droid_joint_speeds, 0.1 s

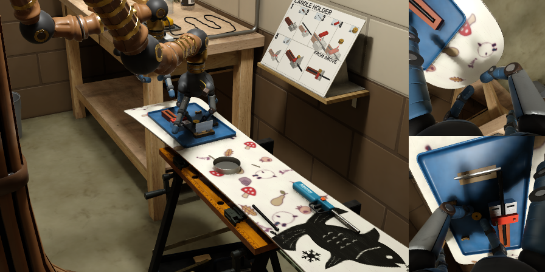R joints -18 29 -19 57 9 -85 -81, 660 72 811, 0 0 -100, -43 90 0, 28, tips 0 -24 179, 146 0 158, 0 24 179, -146 0 158. L joints 47 23 -58 85 12 -97 4, 657 333 874, 1 14 -99, -99 12 0, 26, tips 0 23 163, 146 0 158, 0 -23 163, -142 0 161. Torso joints 570. Base. Camera -425 -1400 1654, 54 71 -44, 80 -60 0

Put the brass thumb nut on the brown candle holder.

[0.00, 0.00, 0.00, 0.00, 0.00, 0.00, 0.00, 0.85, 0.000, 0.000, 0.000, 0.000, 0.000, 0.000, 0.000, 0.000, 0.000, 0.000, 0.000, 0.000, 0.00, 0.00, 0.00, 0.00, 0.00, 0.00, 0.00, 0.87, 0.000, 0.000, 0.000, 0.000, 0.000, 0.000, 0.000, 0.000, 0.000, 0.000, 0.000, 0.000, 0.000, 0.000, 0.000, 0.00]
